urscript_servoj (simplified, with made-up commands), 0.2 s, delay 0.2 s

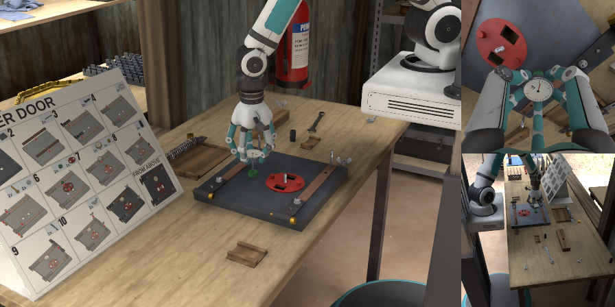R joints -42 34 115 0 31 56, 407 319 89, 0 0 -100, 97 -24 0, 48, tips 0 -32 147, 31 -10 146, 19 26 146, -19 26 147, -30 -10 147. Torso joints 788. Base. Camera -212 1397 704, 48 -76 -44, -85 -52 -3
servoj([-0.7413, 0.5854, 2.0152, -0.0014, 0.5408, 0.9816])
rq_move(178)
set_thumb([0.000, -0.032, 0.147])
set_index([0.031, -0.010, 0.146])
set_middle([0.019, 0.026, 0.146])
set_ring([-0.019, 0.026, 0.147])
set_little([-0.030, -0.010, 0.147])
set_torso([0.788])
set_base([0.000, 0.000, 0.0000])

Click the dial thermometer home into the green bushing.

servoj([-0.7429, 0.5984, 2.0187, -0.0038, 0.5184, 0.9674])
rq_move(203)
set_thumb([0.000, -0.014, 0.139])
set_index([0.008, -0.004, 0.135])
set_middle([0.007, 0.008, 0.136])
set_ring([-0.006, 0.005, 0.135])
set_little([-0.006, -0.003, 0.135])
